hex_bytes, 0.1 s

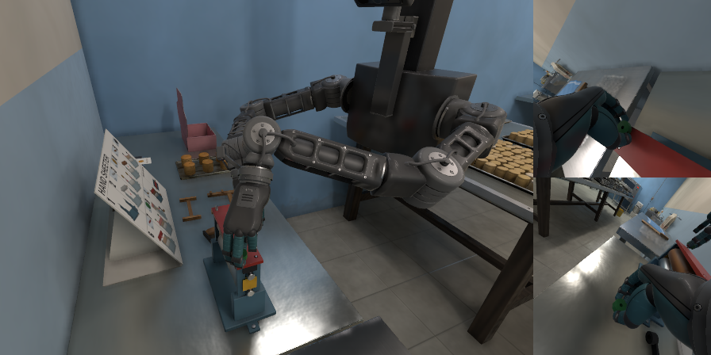R -25 531 698, 0 100 -1, 39 0 -92, 19, tips 15 29 124, 24 63 126, 6 64 125, -10 41 59. L -40 394 421, 1 100 0, 21 0 98, 20, tips 15 -30 125, 24 -64 125, 6 -64 125, -10 -43 55. Base. Camera 588, 1 48 88, 100 -3 0

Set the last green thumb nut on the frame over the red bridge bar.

7B685E708800800800F5A8007F380D80181580F7FA80D80A800800800800800800800800800F458008008007F97ED803800800800800800800800800800
